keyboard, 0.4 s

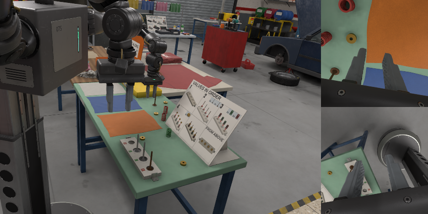R -78 285 612, 0 100 0, -93 0 -36, 36. L 4 557 1386, 0 100 0, -92 0 -39, 28. Base. Camera 697, 4 41 91, 99 -11 0

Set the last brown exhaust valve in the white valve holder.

L> d12 f6 w75 q3
